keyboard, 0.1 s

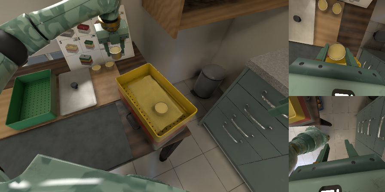R 379 312 182, -10 99 14, 84 1 54, 50. L -123 341 471, -7 98 17, 93 0 36, 50. Base. Head 12 55. Camera 1352, 0 82 57, 100 0 0

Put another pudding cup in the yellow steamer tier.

L> d14 s14 x8
